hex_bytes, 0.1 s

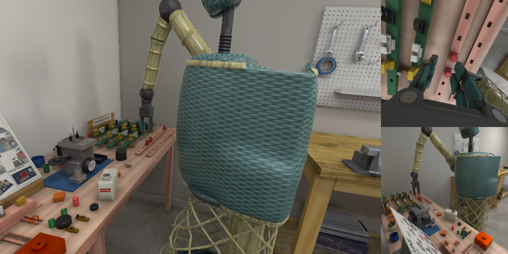R -260 422 1262, -1 100 0, 98 1 -20, 40. Base. Camera 529, 2 29 96, 100 -7 0

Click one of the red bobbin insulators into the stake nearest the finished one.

8228338D5800800800A46800800800
